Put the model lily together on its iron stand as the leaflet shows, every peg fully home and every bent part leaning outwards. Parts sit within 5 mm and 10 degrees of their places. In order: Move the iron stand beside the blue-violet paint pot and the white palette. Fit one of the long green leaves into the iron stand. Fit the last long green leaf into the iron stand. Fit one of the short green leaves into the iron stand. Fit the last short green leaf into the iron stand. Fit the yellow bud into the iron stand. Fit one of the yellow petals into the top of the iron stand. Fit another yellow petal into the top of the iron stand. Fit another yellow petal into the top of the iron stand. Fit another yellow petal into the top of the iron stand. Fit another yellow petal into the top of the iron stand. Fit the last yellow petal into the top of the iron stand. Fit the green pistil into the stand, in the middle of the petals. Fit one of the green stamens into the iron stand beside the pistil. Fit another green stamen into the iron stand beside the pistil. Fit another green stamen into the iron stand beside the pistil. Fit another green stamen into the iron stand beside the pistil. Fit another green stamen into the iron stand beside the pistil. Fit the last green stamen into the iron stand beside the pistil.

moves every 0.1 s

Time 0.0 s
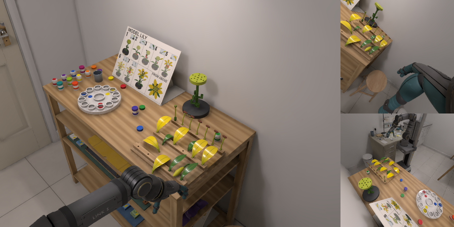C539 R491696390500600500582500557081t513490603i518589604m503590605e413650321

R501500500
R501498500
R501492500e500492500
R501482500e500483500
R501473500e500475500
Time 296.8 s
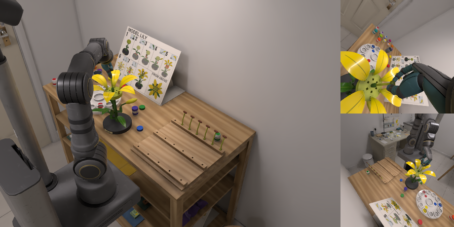C539 R431679539526596504475502597000t521530604i518555604m505528564e426623434

Rt502497500
Rt498495500i500503500
Rt496494501i500503501
hold
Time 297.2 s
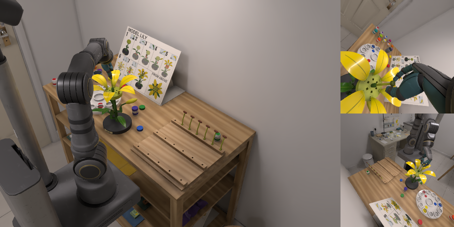C539 R431679539526596504475502597007t520525604i518559605m505528564e426623434

R501500500t497497501
hold
hold
hold
hold
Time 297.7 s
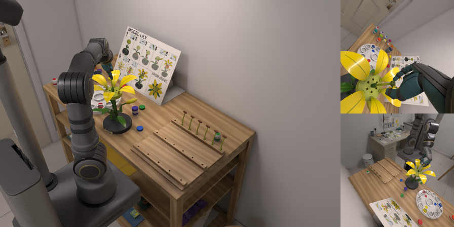C539 R431679539526596504475502597009t518522605i518559605m505528564e427623434

R499490499
R498481498
R499472497
R505471495499502500500
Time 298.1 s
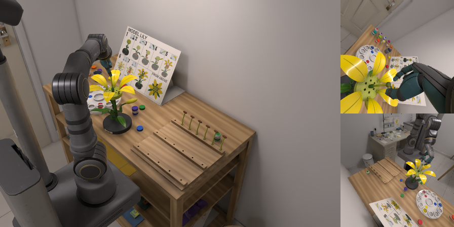C539 R430674538526596504476502597009t518522605i518559605m505528564e423623433

R520480491496505499500
R537493488494508498500
R554508484491511496500
R565518481490513496500
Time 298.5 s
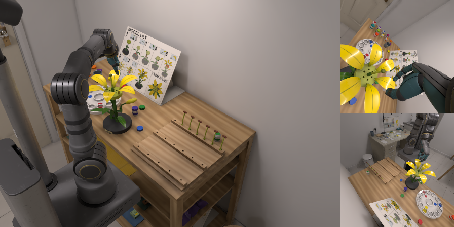C539 R441672534529596496484509598009t518522605i518559605m505528564e423623433

R572525479489515495500
R575527479488515495500
R576529479488515495500
R576529478488515495500
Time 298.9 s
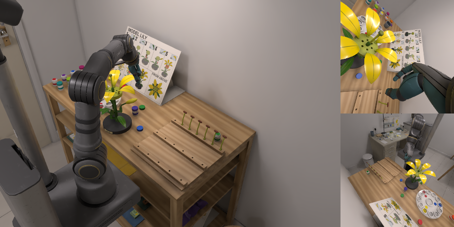C539 R464680527531593479500522598009t518522605i518559605m505528564e434623435

R576530478488516495500e547511508
R576530478488516495500e545513511
R576530479488516495500e544516513
R577530479488515494500
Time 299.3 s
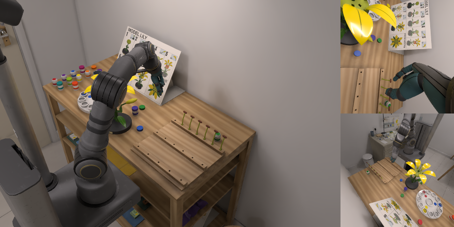C539 R487689519530588462518534592009t518522605i518559605m505528564e449627437

R576530479488515494500
R577530479488515494500
R577530478488515494500
R577531478488516494500
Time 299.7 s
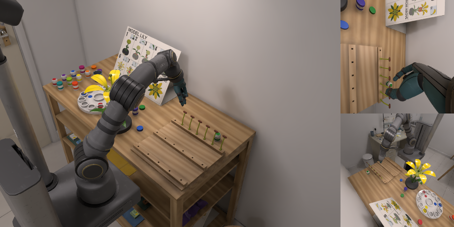C539 R511698512527580446535544583009t518522605i518559605m505528564e461634443

R576530478488515494500
R575530478488515495500
R573529479489514495500
R570528480489514495500
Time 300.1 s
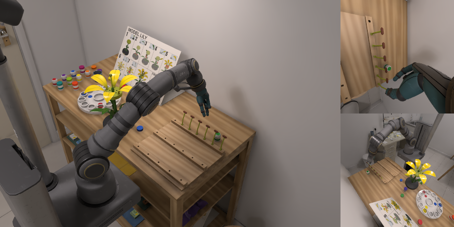C539 R534707504520571433549552570009t518522605i518559605m505528564e471645450

R563524482490512495500
R553520485492510495500
R536514489494507497500
hold
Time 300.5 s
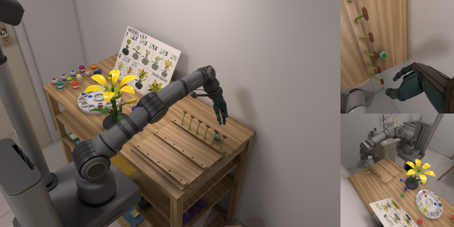C539 R549714499515564425559556559009t518522605i518559605m505528564e478661459

hold
R502500500500500499500
R501499500
hold
